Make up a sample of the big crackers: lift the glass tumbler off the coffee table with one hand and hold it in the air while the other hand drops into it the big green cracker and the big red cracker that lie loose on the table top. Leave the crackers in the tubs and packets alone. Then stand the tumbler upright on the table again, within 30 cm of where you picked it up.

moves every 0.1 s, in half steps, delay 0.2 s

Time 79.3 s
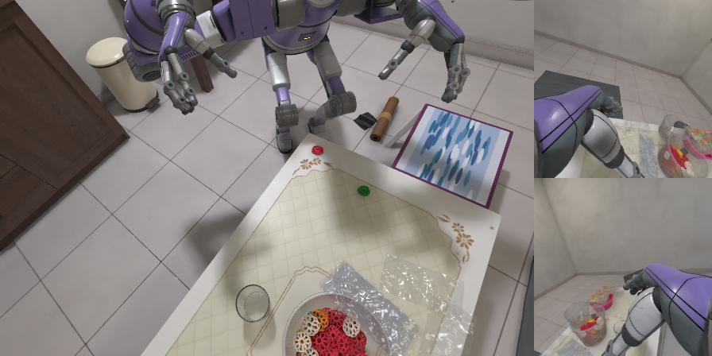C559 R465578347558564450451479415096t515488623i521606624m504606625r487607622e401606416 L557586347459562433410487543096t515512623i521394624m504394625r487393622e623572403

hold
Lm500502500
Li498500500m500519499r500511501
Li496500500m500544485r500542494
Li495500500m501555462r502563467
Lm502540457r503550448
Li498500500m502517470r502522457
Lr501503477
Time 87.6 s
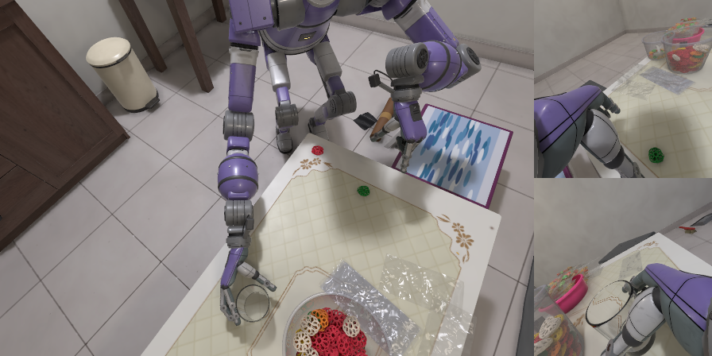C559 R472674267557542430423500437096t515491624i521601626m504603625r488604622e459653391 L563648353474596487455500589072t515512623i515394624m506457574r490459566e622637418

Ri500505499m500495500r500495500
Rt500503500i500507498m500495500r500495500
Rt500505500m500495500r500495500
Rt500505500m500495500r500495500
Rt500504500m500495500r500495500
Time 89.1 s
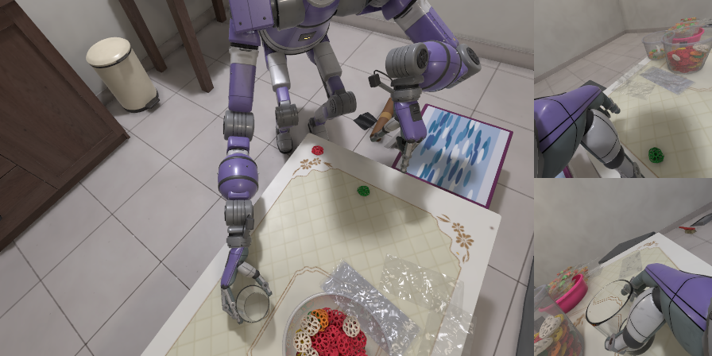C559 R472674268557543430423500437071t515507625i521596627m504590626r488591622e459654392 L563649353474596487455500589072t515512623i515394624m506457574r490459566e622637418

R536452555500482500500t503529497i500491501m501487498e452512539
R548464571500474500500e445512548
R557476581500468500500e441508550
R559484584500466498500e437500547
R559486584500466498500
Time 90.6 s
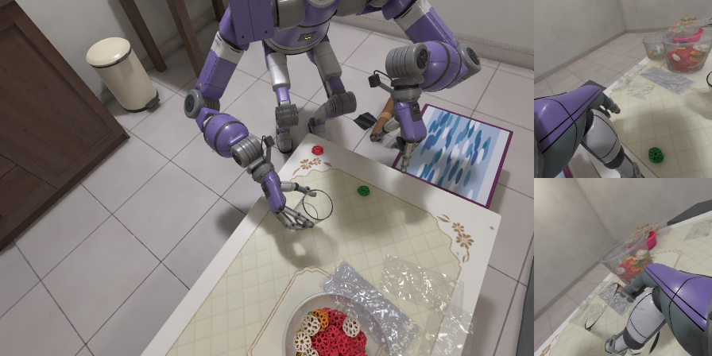C559 R511657323589543484482500402070t514505625i521592628m504588626r488590622e427650414 L563649353474596487455500589072t515512623i515394624m506457574r490459566e622637418

hold
hold
hold
hold
Rt501527497i500493501
R502500500
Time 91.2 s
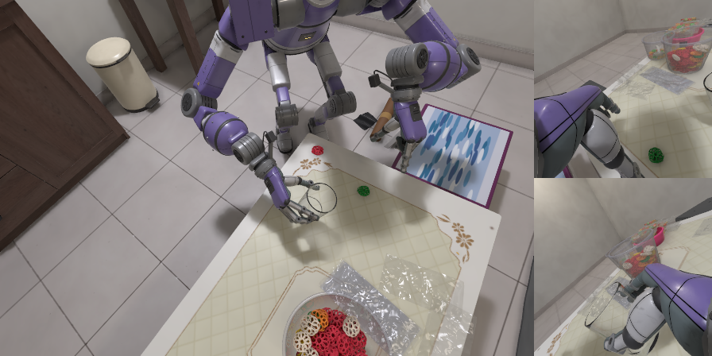C559 R512657325589543486485500401069t516506625i520593628m504589625r488590622e426649414 L563648353474596487455500589072t515512623i515394624m506457574r490459566e622637418

hold
hold
hold
L500514500t500495501i500505501
Rt500527497m501485498 L500532500t500489502i500511502
L500552500t500488501i500512501
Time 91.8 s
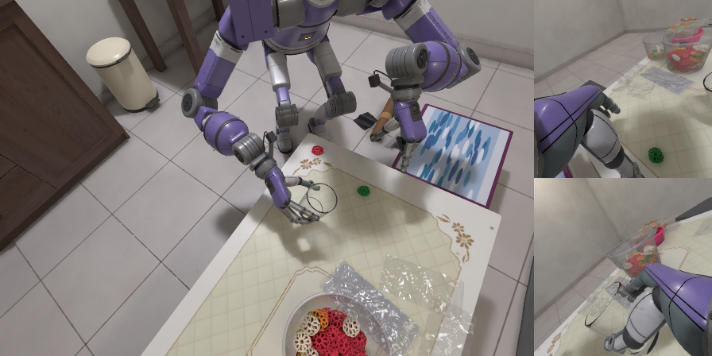C559 R512657325589543486485500401069t516507625i520593628m504589625r488590622e426649414 L563649353474596487455500589071t515512623i515395624m506457574r490459566e622637418

L500566500t500489499i500513495
L500574500t500490494i500511490
L500568500t500489487i500511484
L500554502t500490485i499504492e503512524
L500536502t500496491i500502494e503504514
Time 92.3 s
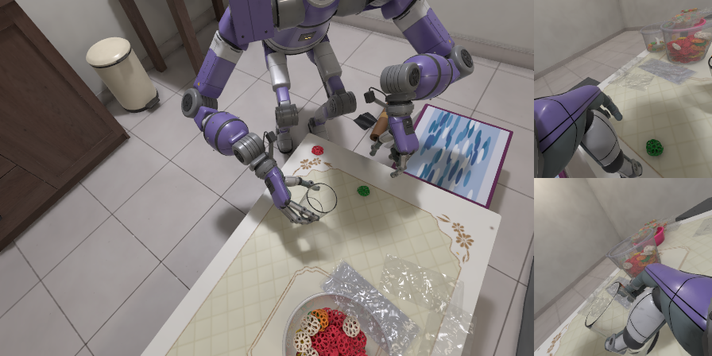C559 R512657325589543486485500401069t515507625i520593628m504590625r488590622e426649414 L563664353474596487455500589042t515493621i516416618m506457574r490459566e622643426

L500518500t499499499i500502498
Lt500497501i501506497m500500498r500500499
L500500500t500499498i500500499m500499500r500501500
Li500498500m500500501
L498502498r500500501
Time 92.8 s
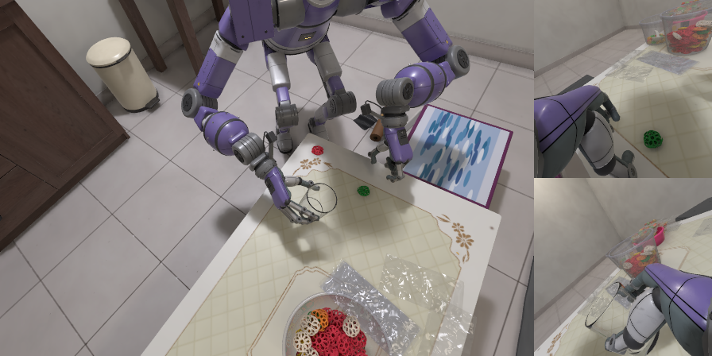C559 R512657325589543486485500401069t515507625i520593628m504590625r488590622e426649414 L563671353474596487455500589030t515485611i516424609m506457573r490460565e622644428

L489514493
L478530484
L467548475
L461558470
L465558476
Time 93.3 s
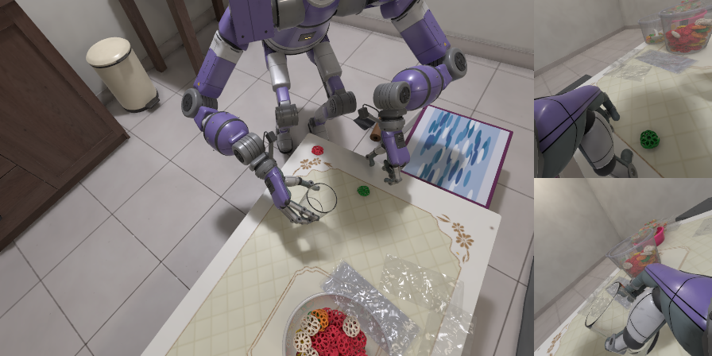C559 R512657325589543486485500401069t515507625i520593628m504590625r488590622e426649414 L560675351474596487455500589032t515486608i516421609m506457575r490460566e618647426

L478548484
L489542491e488510501
L496536496e496506504
L502522500
hold
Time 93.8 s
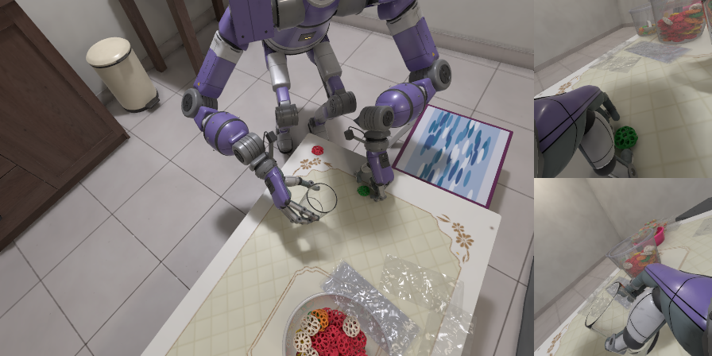C559 R512657325589543486485500401069t515507625i520593628m504590625r488590622e426649414 L554688346474596487455500589032t515486608i516421609m506457575r490460566e612652425

hold
R498500500499500492500
R496500500497500486500t500527497i501494501r499499500
R494502501496500480500
R494502503495500474500r500495500 Lt499501502i499500501
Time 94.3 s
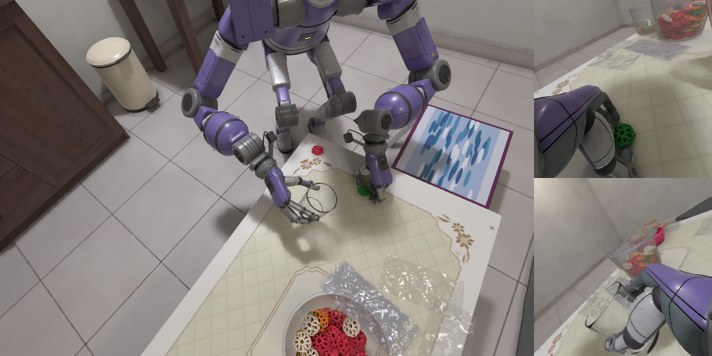C559 R512657325591539486485500401069t515507625i520593628m504590625r488590622e426649415 L554689346473596487455500590032t516485607i516421609m506457575r490460566e612652425

R492502503495500472500
R492502501493500473500
R494502501495500476500
R494500501496500484500
R496498500499500492500
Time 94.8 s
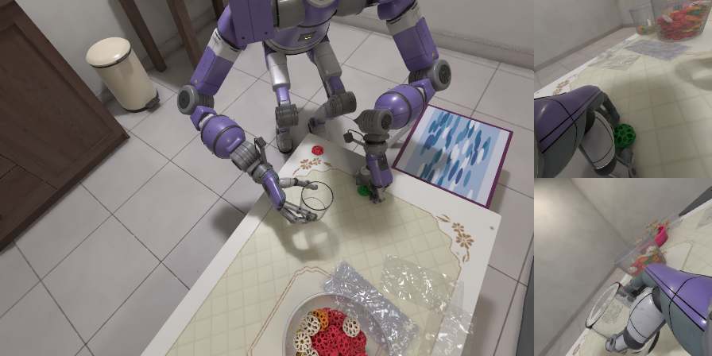C559 R511657326597518485485499401069t514507625i521593628m504590625r487589622e421645415 L554689346473595487455500590032t516485608i516421609m506457575r490460566e612652425

hold
Rt502527497r500497500
hold
Lt500498499i500502498
Lt501495499i501504499
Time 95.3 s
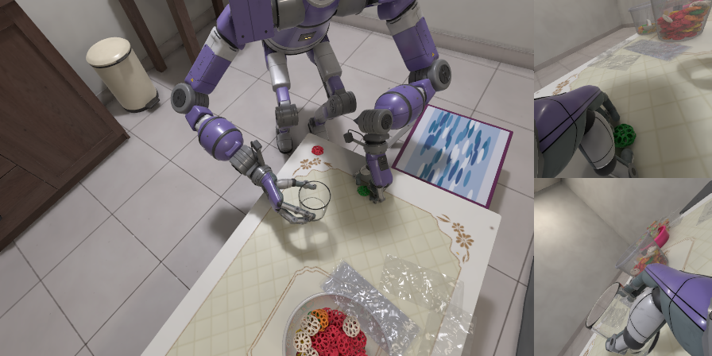C559 R510656326598512485485499401069t514507625i521593628m504590625r487589622e420644414 L554689346473596487455500590031t516485608i516421609m506457575r490460566e612652425

L500508502
Lt500495500i501505500
Lt500495500i501505500
Li500505500
Li500505500
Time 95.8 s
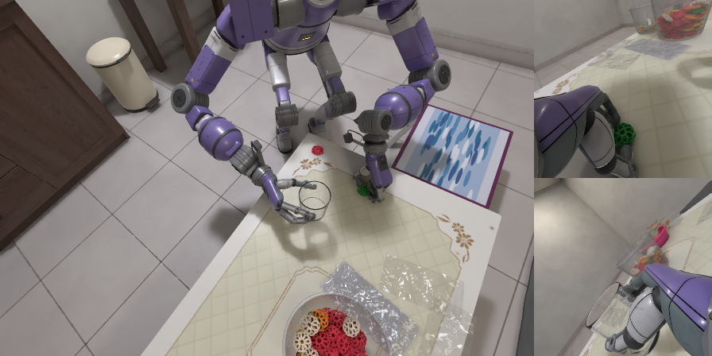C559 R510656326598512485485499401069t514507625i521593628m504590625r487589622e420644414 L554690346474596487455500589024t517480607i517427608m506457575r490460566e612652425

Li500505500
Lt499502500i500501500
Lt499500499i500501499m500500499r500500499
R500500500 L500500502t499498499i500502499m500500497r500500497
L500484500
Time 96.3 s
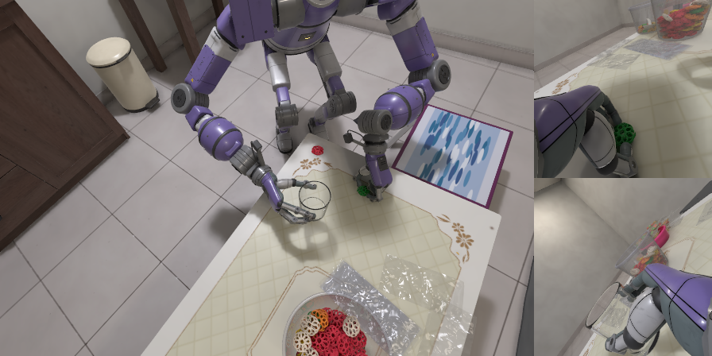C559 R510656326598512485485499401069t514507625i521593628m504590625r487589622e420644414 L554690346474596487455500589020t517479606i517432608m506457575r490460566e612652425

L496462498t500497500i501504499m500500497r500500497
L487438493500504500500t500498500m500500497r500500497
L479424488500506500500t500499500i500503500m500500497r500500497e494480462
L462416480498510502500m500500497r500499498e482476446
L449416473498512502500e469476437
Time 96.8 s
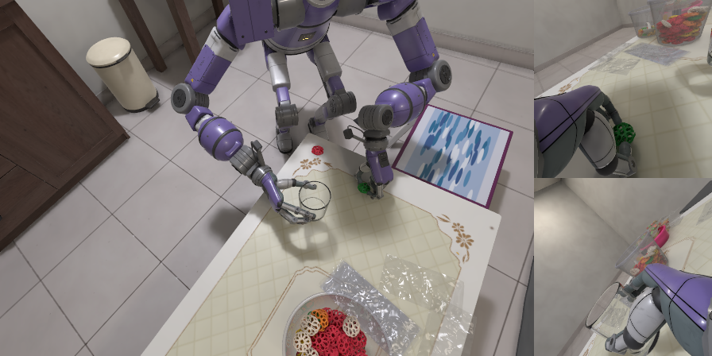C559 R510657326598512485485499401069t514507625i521593628m504590625r487589622e420643414 L552681345473596488457500590018t517477607i517432607m506457570r490460562e611649420

Rt503527497i500495501 L443416470500514502500e461474434
L441416470500514502500e455468432
L438414468500514502500e453464433
L438420468500514502500e451462437
L432430465498514502500e444462442
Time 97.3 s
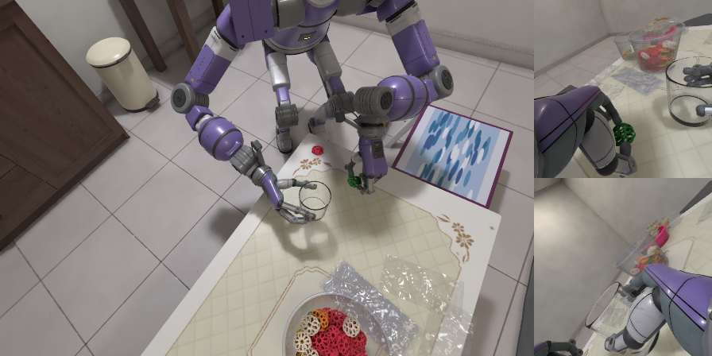C559 R510657326598512485485499401070t516507625i520594628m504590625r487589621e420643414 L538659338471595490467500594018t517477607i517432608m506457567r490459560e601642403

L428448463498512500500e440464450
L426472462498510502500e439472460
L428494463498510502500
Rt500527497r500498500 L443508470
L457512478500504500500i500502499
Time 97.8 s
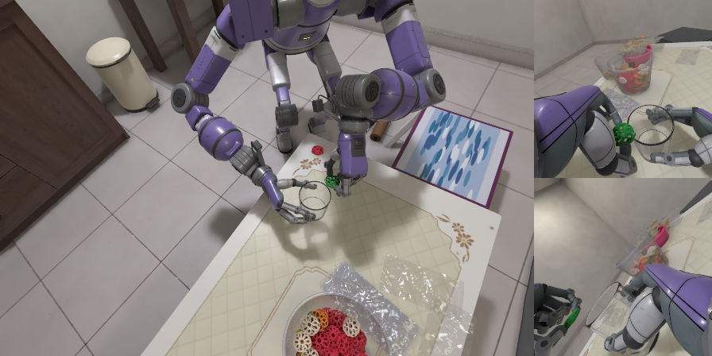C559 R510657326598512485485499401070t516507625i520594628m504590625r487589621e420643414 L520645329469595493478500598018t517477607i517432608m506457567r490459560e586634391

L479508490i500501500
L494504497t500501500i500499500
Lt500502500i500499500
L500500500t500503500i500498500
Lt500503500i500498500
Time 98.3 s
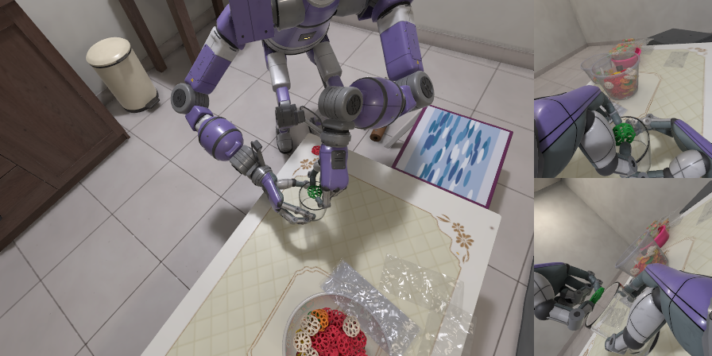C559 R510657326598512485485499401070t515507625i520593628m504590625r487589621e420643414 L512647325468595494481500598019t517478607i517431608m506457567r490459560e581633390

Lt499503500i499495500m500500501r500500501
Lt499501500i499496499m500500504r500501503
Lm500500505r500501504
Lt500499500m500500504r500501504
Lm500500503
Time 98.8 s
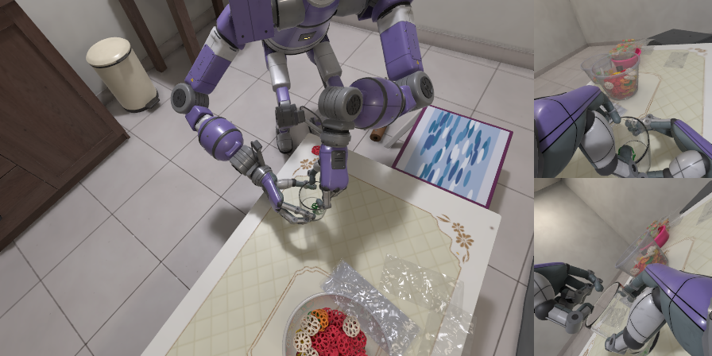C559 R510657326598512485485499401070t515507625i520593628m504590625r487589621e420643414 L512647325468595494481500598025t516481607i516426608m506457570r490459562e581633390

hold
Lr500500501
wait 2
L506498515500502500500t499505502i499495502
L512496535500504500500
L520494560500506500500
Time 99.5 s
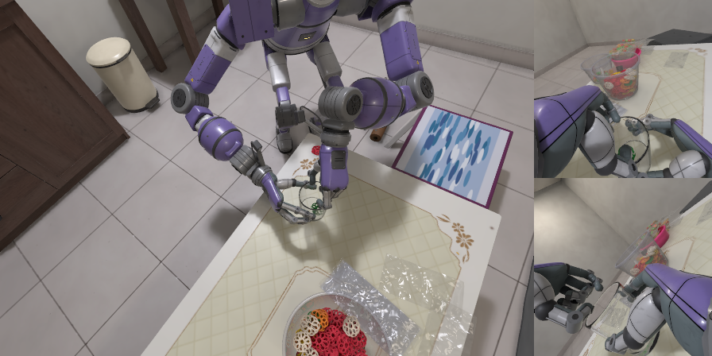C559 R510657326598512485485499401070t515507625i520593628m504590625r487589621e420643414 L512647325468595494481500598025t516481607i516425608m506457574r490460566e581633390

L526496576500508500500i500499500e556506518
L529506585500512498500e573502523
L532518589500514498500e568510531
L532536589502516498500
Ri501496501m500484499r501497501 L529548583502516498500
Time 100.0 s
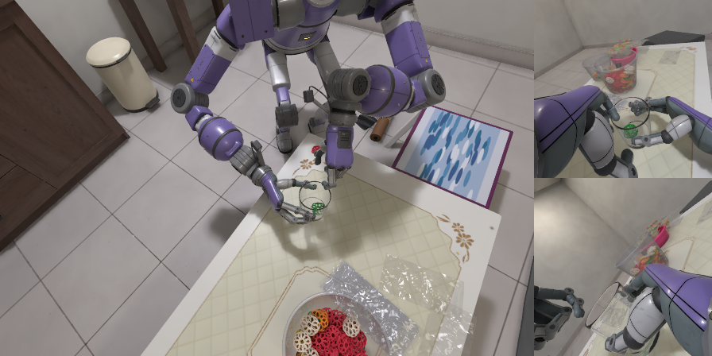C559 R510657326598512485485499401070t515507625i520593628m504590625r487589621e420643414 L518647343468595495488501599032t515485609i516420609m506457574r490460566e595636396

L526556578502518498500
L524560574502518498500
L526564574502518498500
L526562574502518498500
L524560572502516498500
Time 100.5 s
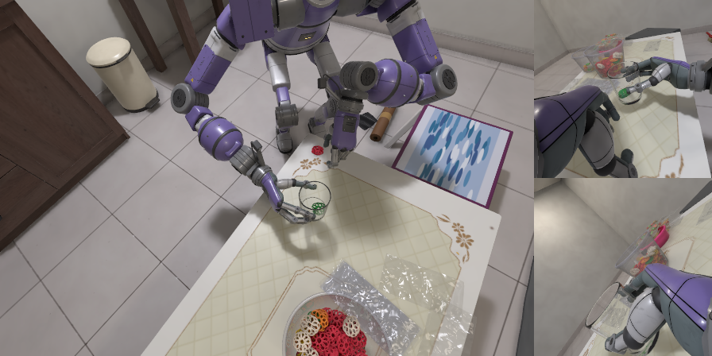C559 R510657326598512485485499401070t515507625i521594628m504590626r488589622e420643414 L525660364469595500503501600032t515485609i516420609m506457574r490460566e609645412

L521550562500514500500
L515540547500512500500
L512528533
L506514515502504500500
hold
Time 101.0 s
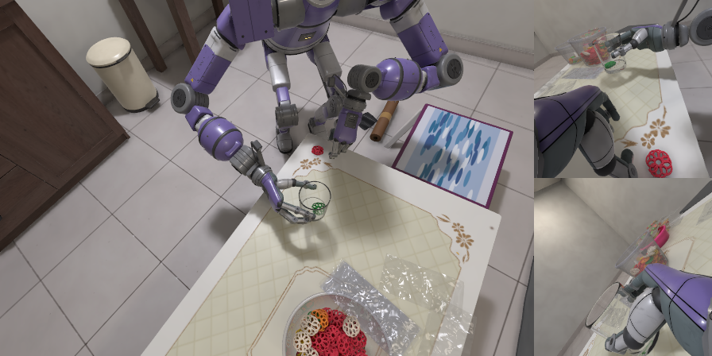C559 R510657326598512485485499401070t515507625i521594628m504590626r488589622e420643414 L531673380471596504516501599032t515485609i516420609m506457574r490460566e619647427

hold
hold
L489510507
L478524516
L466538526
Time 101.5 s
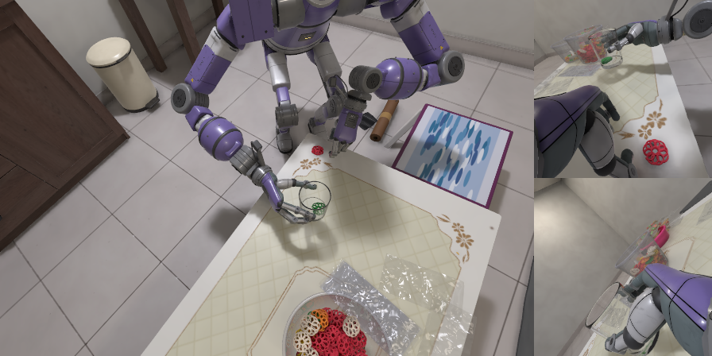C559 R510657326598512485485499401070t515507625i521594628m504590626r488589622e420644414 L531675381471596505517500599032t515485609i516420609m506457574r490460566e619648428

L463544528
L470546523
L481542514
L490536505
L496532502
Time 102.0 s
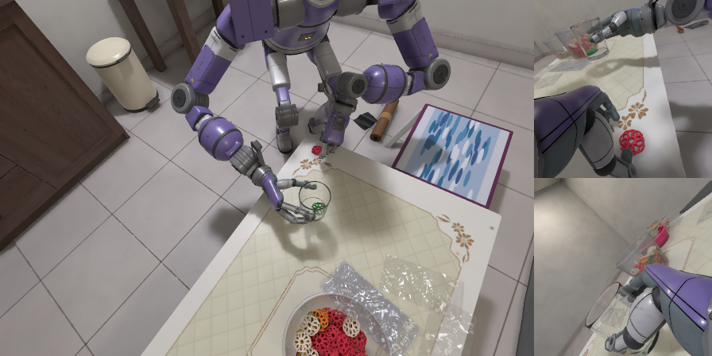C559 R510657326598512485485499401070t515507625i521594628m504590626r488589622e420644414 L523685387471596505517500599032t515485609i516420609m506457574r490460566e612655433

L500520502
hold
hold
Lt501495499i501505499
hold
Lt500496499
